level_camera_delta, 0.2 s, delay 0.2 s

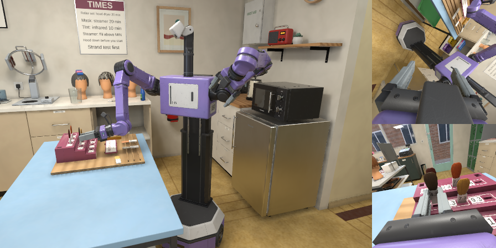R -532 403 1153, -94 17 -29, -30 0 95, 21. L 146 160 1018, -36 72 59, -57 -67 47, 94. Base. Camera 516, 0 27 96, 100 -1 0

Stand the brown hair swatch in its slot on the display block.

R501521500500501500479 L500500500 B500500500
